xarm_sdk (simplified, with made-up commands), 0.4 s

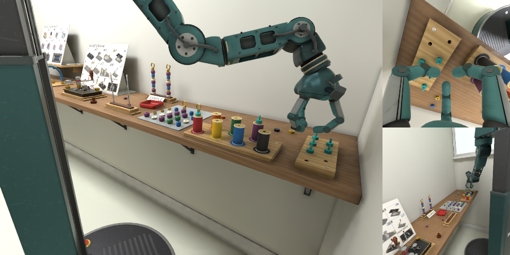R 522 -304 79, -1 0 -100, -46 89 1, 26, tips 0 -22 136, 19 11 136, -19 11 136. Base. Camera 12 -619 278, 43 83 -36, 89 -46 3
arm.set_servo_cartesian([521.8, -303.8, 78.6, 179.6, -0.3, -152.8])
arm.set_gripper_position(152)
arm.move_thumb(0.0, -21.8, 135.9)
arm.move_index(18.5, 10.7, 136.3)
arm.move_middle(-18.5, 10.7, 136.0)
base.move(0.0, 0.0, 0.0)

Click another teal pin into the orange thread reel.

arm.set_servo_cartesian([535.0, -319.4, 25.4, 180.1, 0.2, -152.6])
arm.move_index(19.2, 11.2, 136.3)
arm.move_middle(-18.2, 10.2, 136.0)
